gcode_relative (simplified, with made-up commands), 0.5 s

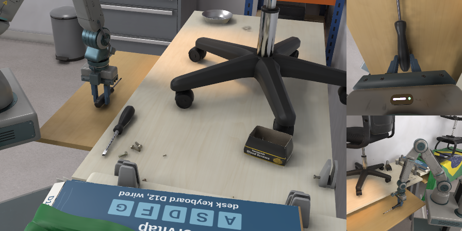R 411 24 691, 0 1 -100, 71 -71 -1, 30. Camera -17 -1201 1411, 43 74 -52, 87 -50 1

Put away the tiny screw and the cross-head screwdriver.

G91 G1 X0.0 Y0.0 Z-7.9 A0.0 B0.0 C0.0 S0.0
